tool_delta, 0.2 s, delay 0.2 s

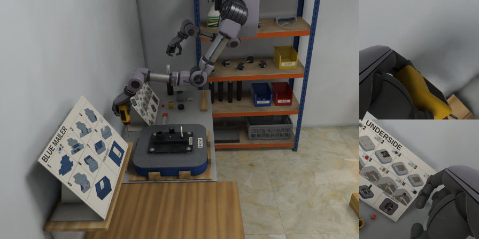R -92 769 2084, 0 100 0, -100 0 4, 11, tips 15 28 108, 22 64 110, 5 43 74, -11 40 66, -27 38 59. L -365 846 1484, -1 100 0, 98 1 -19, 36, tips 14 -22 124, 23 -73 125, 5 -73 125, -12 -66 122, -32 -67 109. Base. Camera 1143, -4 52 85, 100 7 0

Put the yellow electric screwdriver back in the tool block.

R500501537500500500501t500500500i500500500m500500500r500500500l500500500 L500500535500500500485t505461485i498526491m499515495r500501500l500500500 B500500500
